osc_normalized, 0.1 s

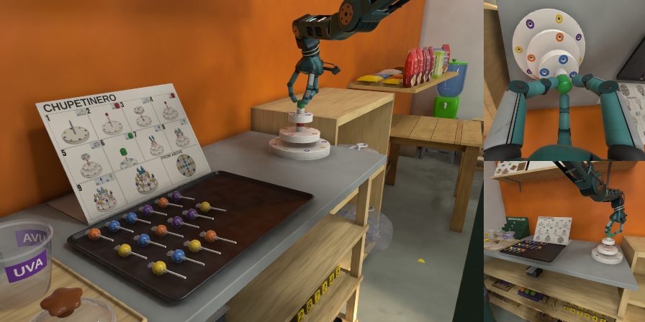R 641 -80 1007, -2 28 -96, -7 96 28, 28, tips 0 -20 150, 20 12 152, -20 12 152. Base. Camera -361 792 1237, 80 -50 -33, -53 -85 -1

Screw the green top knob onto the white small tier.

[0.004, 0.004, 0.005, -0.003, -0.004, 0.319, 0.63, 0.000, 0.000, 0.000, 0.000, 0.000, 0.000, 0.000, 0.000, 0.000, 0.000, 0.000, 0.000]
